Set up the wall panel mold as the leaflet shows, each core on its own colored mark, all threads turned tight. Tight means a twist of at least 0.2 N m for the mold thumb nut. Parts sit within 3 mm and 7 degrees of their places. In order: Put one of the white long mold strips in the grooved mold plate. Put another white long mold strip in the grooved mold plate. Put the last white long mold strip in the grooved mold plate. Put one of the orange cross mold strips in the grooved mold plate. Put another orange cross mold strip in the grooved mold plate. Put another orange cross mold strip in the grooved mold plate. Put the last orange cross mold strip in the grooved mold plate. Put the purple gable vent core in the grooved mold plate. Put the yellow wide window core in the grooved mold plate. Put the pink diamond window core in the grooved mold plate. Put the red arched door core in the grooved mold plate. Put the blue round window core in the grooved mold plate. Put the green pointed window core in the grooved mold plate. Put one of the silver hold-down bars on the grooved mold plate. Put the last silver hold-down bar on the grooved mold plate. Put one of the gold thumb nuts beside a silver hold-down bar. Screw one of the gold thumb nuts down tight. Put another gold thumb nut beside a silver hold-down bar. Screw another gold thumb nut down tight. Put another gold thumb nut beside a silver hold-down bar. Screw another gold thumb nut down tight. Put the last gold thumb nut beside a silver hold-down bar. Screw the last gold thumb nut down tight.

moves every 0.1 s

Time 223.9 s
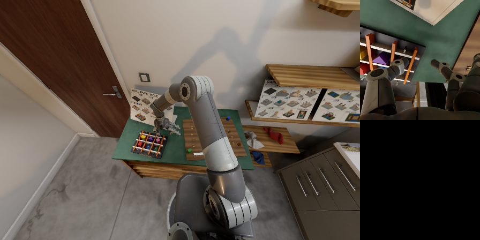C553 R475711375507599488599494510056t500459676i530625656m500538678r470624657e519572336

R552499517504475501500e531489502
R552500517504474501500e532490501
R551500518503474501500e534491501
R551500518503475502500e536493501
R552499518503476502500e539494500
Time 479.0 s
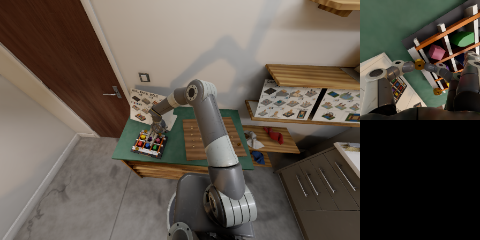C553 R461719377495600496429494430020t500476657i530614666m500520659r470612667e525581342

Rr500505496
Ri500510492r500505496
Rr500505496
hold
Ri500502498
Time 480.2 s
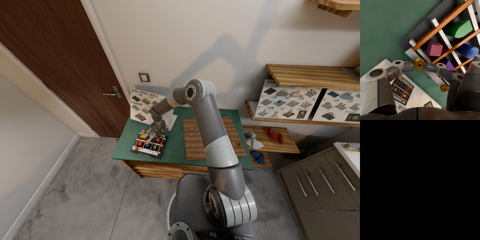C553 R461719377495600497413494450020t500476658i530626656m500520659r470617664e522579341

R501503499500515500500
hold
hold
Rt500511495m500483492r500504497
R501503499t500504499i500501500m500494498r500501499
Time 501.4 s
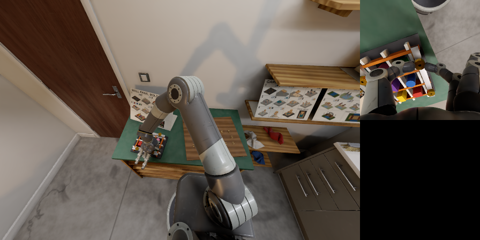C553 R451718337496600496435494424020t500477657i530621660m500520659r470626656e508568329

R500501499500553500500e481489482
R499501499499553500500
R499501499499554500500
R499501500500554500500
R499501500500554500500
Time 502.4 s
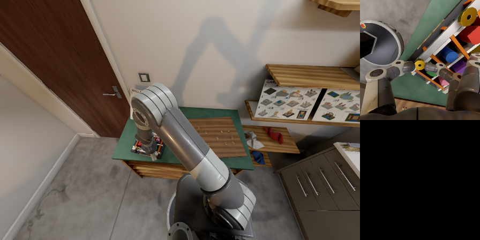C553 R452719338498600505467495594020t500477657i530621660m500520659r470626656e486561306

R498501500501554500500
R499501500501555500500
R499501500500555500500
R499501500500555500500
R499501501501555500500
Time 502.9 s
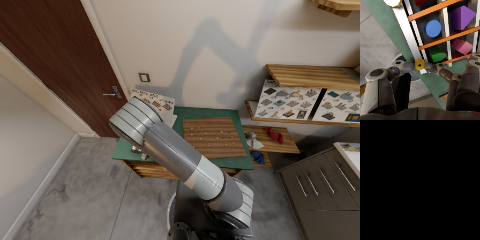C553 R452719337504600504567495574020t500477658i530621660m500520659r470626656e476563294

R499501501501554500500
R499501501500553500500
R499501501500538500500
R499500501500515499500e492506490
hold
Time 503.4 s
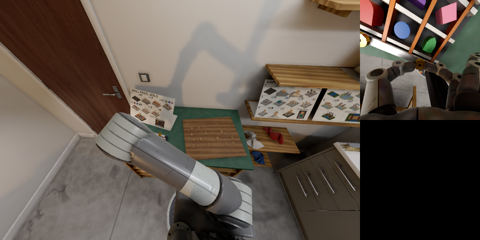C553 R452719337506600500598494518020t500477658i530621660m500520659r470626656e469568286

R499501501500500500500
hold
Rt500512493m500480489
R499499501t500506497i500502498m500490496
R499497501500499500500t500499500i500501500m500500501
R499497501500483500500t500498500m500502500
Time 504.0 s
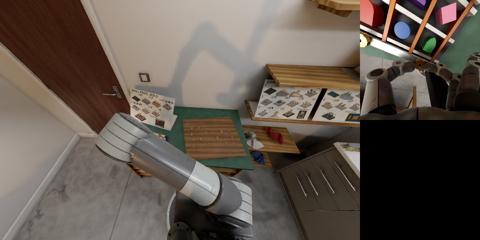C553 R452718337506600501598494518020t500477657i530621661m500520660r470626656e469567286

R500498500500460500500t500496500i500501499m500503500
R500500500500448500500t500496500i500500501m500504499
R500500500500445500500i500500501m500503500
R500499500500446500500i500502499r500499501
R501500500500446500500
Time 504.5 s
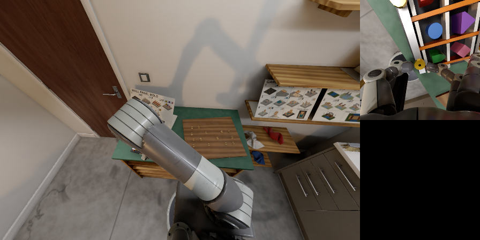C553 R452718338503600505544494590028t500473657i530621660m500524660r470626656e477562294

R500500500500446500500i500503497
R500500500500446500500t500500501r500499501
R500500500499446500500i500502498
R500499500499447500500i500505496
R500499501500447500500
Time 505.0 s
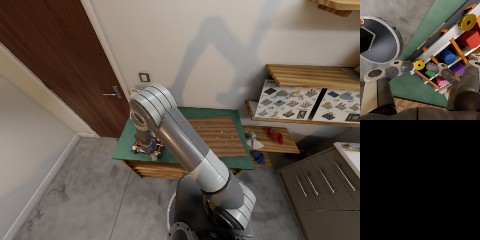C553 R451718337497600505443494582028t500473658i530622660m500524660r470625657e487560306

R500500500500446500500i500503497
R500500499499446500500
R501500500499446500500
R501500501499446500500
R500500500500447500500
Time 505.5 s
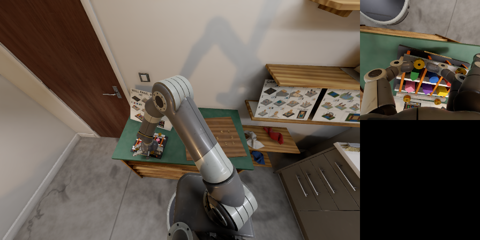C553 R451718337494600500401494491028t500473658i530625657m500524660r470625657e499562319

R500501500500447500500
R501501499499448500500
R501500500499449500500
R500500501500449500500
R500500499500449500500
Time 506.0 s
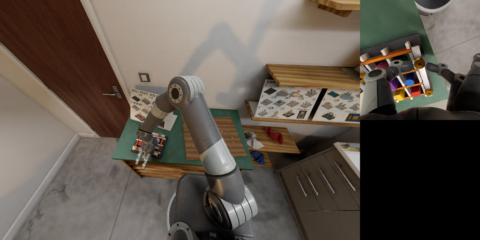C553 R451718337497600495456494410028t500473658i530625657m500524660r470625657e509568330

R500500499500448500500
R501500500500458500500
R501500500500480500500
hold
hold
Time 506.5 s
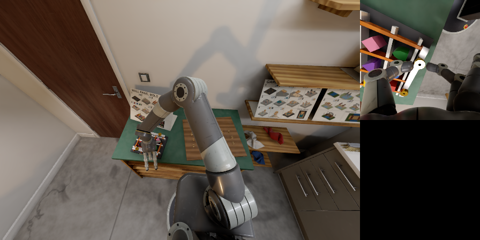C553 R452718337500600494513494401028t500473658i530625657m500524660r470625657e512571333

R500500500
R500501500t500505500m500496501
R500503500
R500504500500499500500t500505500m500495500
Rt500499500m500499500
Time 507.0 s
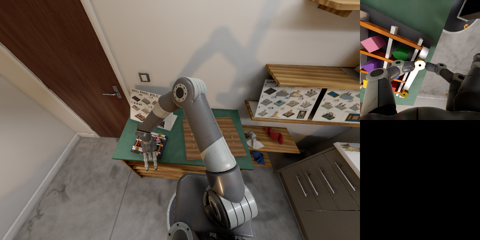C553 R451719337500600494513494401022t500477658i530625657m500522660r470625657e512572334

Rt500503498i500497503m500492496r500498501
R500502499500501500500t500508495i500493506m500483491r500495504
R500502500500502500500t500513493i500493506m500477487r500493506
R500501500i500492506r500492506
Rt500514493i500492506r500492506
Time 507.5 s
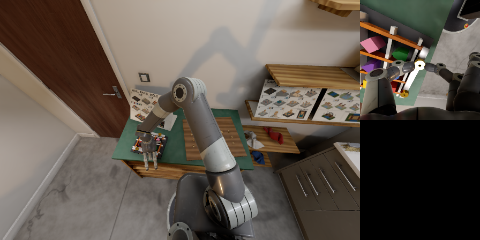C553 R451719337500600495512495401020t500477657i530618663m500520659r470618663e512572334

Ri500492506r500492506
Ri500492505m500477488r500492505
Ri500512490r500512490
Ri500513490r500513490
hold
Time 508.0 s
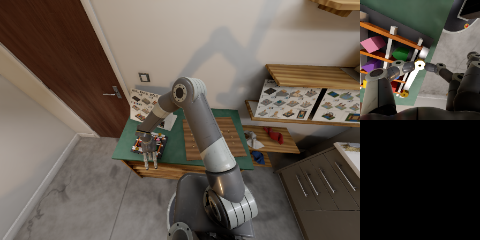C553 R451719337500600495512495401020t500477657i530620661m500520659r470620661e512572333

Ri500507494r500506494
Rr500503497
hold
hold
hold
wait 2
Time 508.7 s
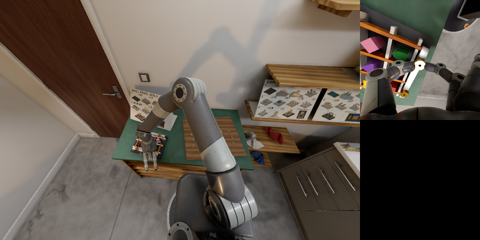C553 R451719337500600495512495401020t500477657i530626655m500520659r470626655e512572333

R500501500499523500500
R500501500499545500500
R500501500500552500500
R500501500500552500500
R500501500500553500500
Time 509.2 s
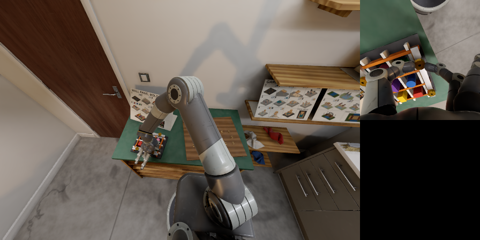C553 R451719337496600496434494425020t500477657i530626655m500520659r470626655e508568329

R499501500500552500500
R499501500500553500500
R499501500500554500500
R499501500500554501500
R499501500500554501500
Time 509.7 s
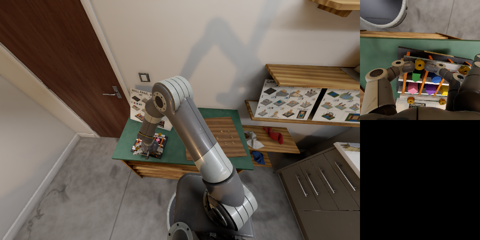C553 R451719338494600501402494520020t500477657i530626655m500520660r470626655e498562318

R499501500500554500500
R499501500500554500500
R499501500500554500500
R499501500500554500500
R499501500501554500500
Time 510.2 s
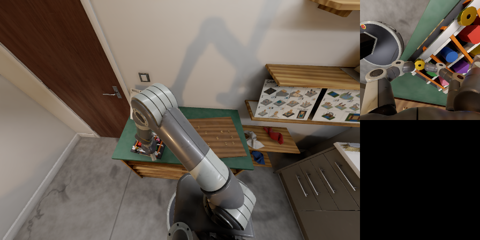C553 R452719338498600505469495595020t500477657i530626655m500520660r470626655e486561306

R499501500501554500500
R499501500500555500500
R499501500500555500500
R499501500500554499500
R499501500500554499500
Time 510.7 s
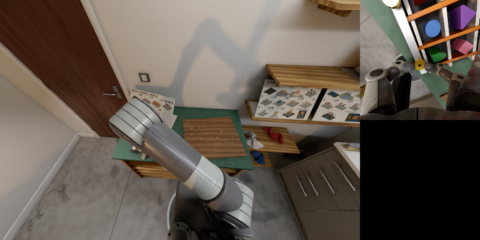C553 R452719338504600503567495574020t500477657i530626655m500520660r470626655e476564294

R499501500501554500500
R499501500501553500500
R499501501500537500500
R499501501500515500500
hold
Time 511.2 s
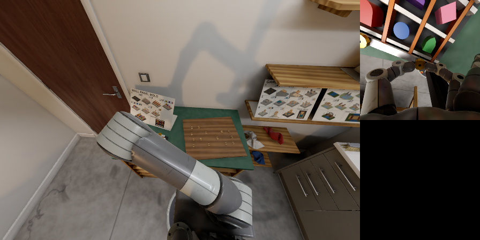C553 R452719337505600501598495517020t500477657i530626655m500520660r470626655e469567287

hold
R499499501t500509496m500484493
R499497501500495499500t500502499m500496499
R499497501500476500500t500499500m500501500
R500498500500455500500t500497500m500503500
R500500500500446500500t500495500m500504500
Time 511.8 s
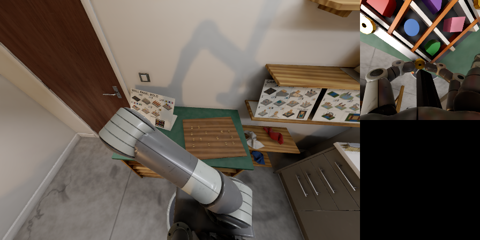C553 R452718338505600503586494550021t500476657i530626655m500521660r470626655e472565289

R500500501500445500500
R500500500500445500500i500499500
R500500500500446500500t500499500i500499501m500501500r500499501
R500499500500446500500m500501500
R500500500499446500500
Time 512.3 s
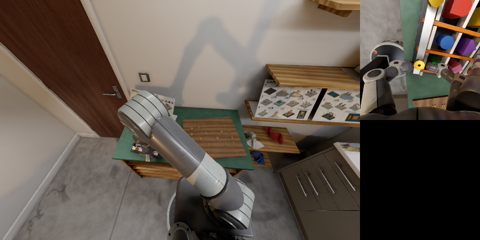C553 R451718338500600507498494600029t500472657i530626656m500524660r470626656e482561299

R501500500499446500500i500499501r500499501
R501500500500447500500
R500499500500447500500
R500499500500447500500
R500500500499446500500
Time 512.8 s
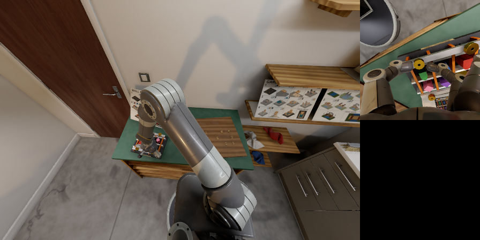C553 R451718338495600504412494547029t500472657i530625657m500525660r470625657e493560312

R500501500499446500500
R500500500500447500500
R501500500500447500500
R501500500499447500500
R501500500499448500500
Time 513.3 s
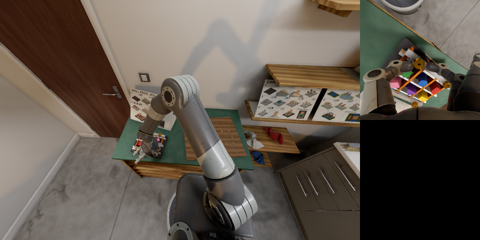C553 R451718337495600497415494447029t500472657i530625657m500525660r470625657e505565325

R500500500500449500500
R500501499500449500500
R500501499500449500500
R501500500500449500500
R501499501500464500500
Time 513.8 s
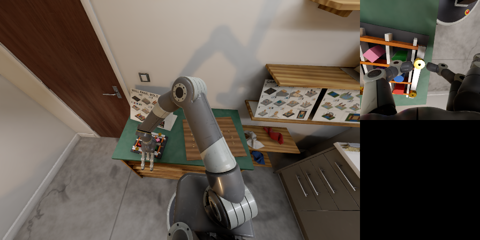C553 R451718337500600494499494400029t500472657i530625657m500525660r470625657e512571333

R500500500500486500500
hold
hold
R501502500t500502501m500498500
R501504500t500505501m500495500
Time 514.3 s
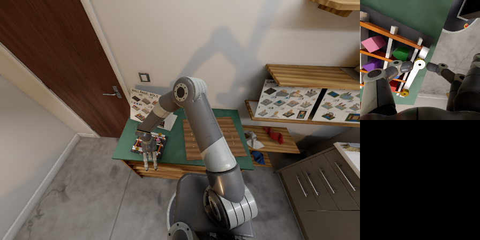C553 R451718337500600494512494401029t500473657i530625657m500525660r470625657e513572334

R500504500500500500500m500495500
R500501500500499500500t500505500m500495500
R500500499500500500500t500501499i500499501m500495498r500499501
R500501499500502500500t500507496i500494505m500486493r500493506
Rt500512492i500493506m500479487
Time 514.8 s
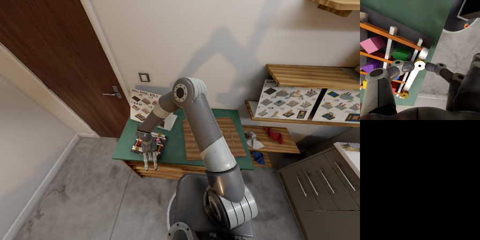C553 R452719337500600494511494401022t500475658i530624658m500521660r470623658e512572334

Rt500513492i500493506m500478487r500492506
Rt500514492i500492506m500478488r500492506
Rt500514493i500492506r500492506
Ri500508493r500508494
Rr500512490
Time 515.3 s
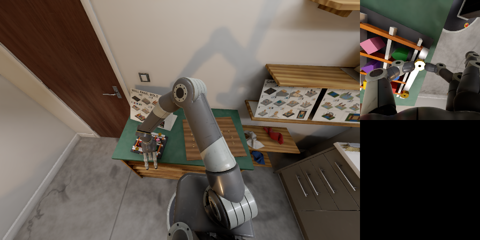C553 R452719337500600494510494401020t500476657i530614665m500520659r470614665e512572334

Ri500511491r500511491
Ri500506495r500505496
Rr500505496
hold
hold
hold
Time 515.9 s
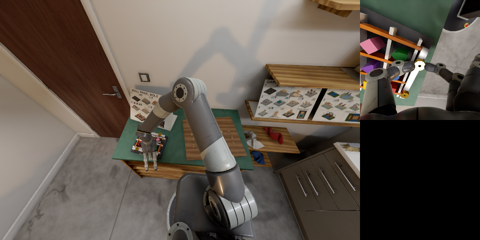C553 R452719337500600494510494401020t500476658i530627655m500520659r470626656e512572334

hold
hold
R500500500500523500500
R499500500500545500500
R499500500500552500500
R499500500500552500500
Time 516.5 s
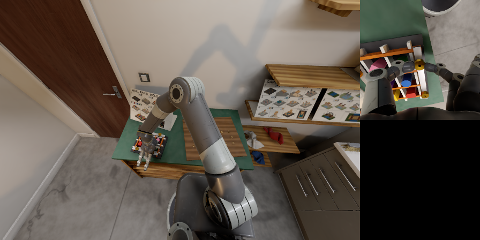C553 R451719337497600495448494415020t500476658i530627655m500520659r470626656e509569331

R499500500500552500500
R499500500500552500500
R499500500500552500500e480489480
R499500500500553500500
R499500500500554500500
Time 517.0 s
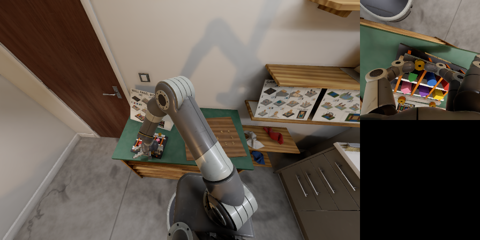C553 R451719337494600500400494500020t500476658i530627655m500520659r470626656e500564321

R499500500500554500500
R499500500500554500500
R500500500501554500500
R500500500501555500500
R500500500500555500500
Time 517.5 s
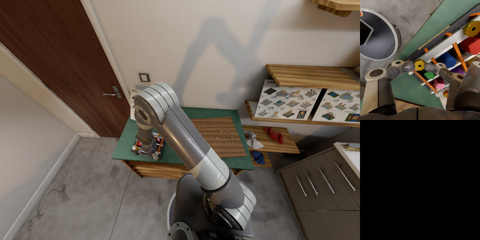C553 R452719338497600505451494587020t500476658i530627655m500520659r470626656e488561308

R500500500500554500500
R500500500500554500500
R499500500500554500500
R499500500500554499500
R499500500500554499500
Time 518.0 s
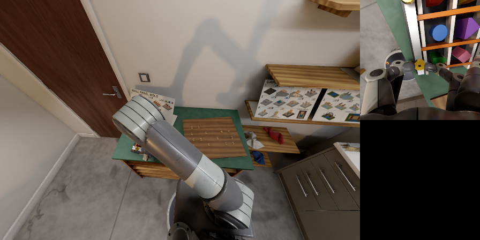C553 R452719338503600505552494586020t500476658i530627655m500520659r470626656e477563296

R500500500500554500500
R500500500500554500500
R499500500500553500500
R499500500500537500500
R499500500500515500500
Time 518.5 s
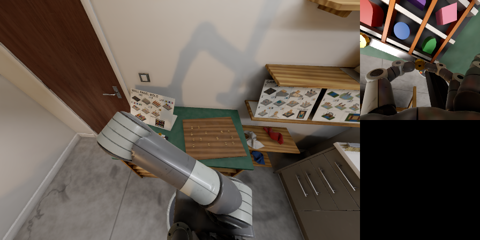C553 R452719338506600501599494516020t500477658i530627655m500520659r470626656e469568287

hold
hold
R499498500t500509496m500485493
R499496500500495500500t500502499m500496499r500501500
R500497500500476500500t500499500m500501500r500501500
R500498500500455500500t500497500m500502499
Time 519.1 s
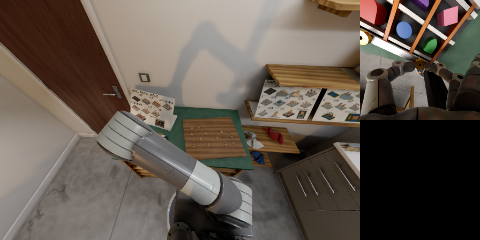C553 R452718338505600502595494530020t500477657i530627655m500520660r470626656e471566287

R500500500500446499500t500495500m500504499
R500500501500445499500m500503500r500499501
R500500500500445500500i500499501
R501500500500446500500m500501500r500499501
R501500500500446500500m500501500
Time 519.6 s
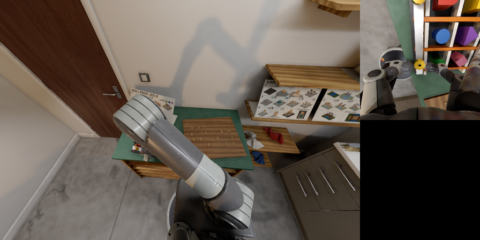C553 R451718338502600506520493598028t500473657i530626656m500524660r470626656e479562297

R500500500499446500500i500499501
R500500500499446500500
R501499500500446500500
R501499500500446500500
R500500500499447500500
